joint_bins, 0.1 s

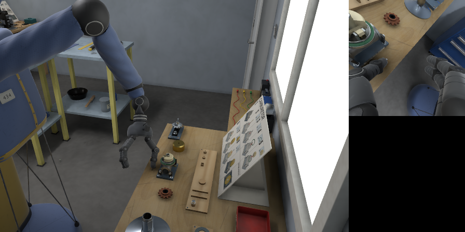R joints 121 -14 -139 103 -75 22 -28, 686 -46 39, 13 -67 -74, -84 -47 28, 100, tips 0 -62 177, 15 60 178, -15 60 178. Torso joints 602. Base. Camera 943 -959 810, -11 86 -50, 99 14 2

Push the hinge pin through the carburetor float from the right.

128 128 128 128 128 128 128 167 128 128 128 128 128 128 128 128 128 128 128 128 128
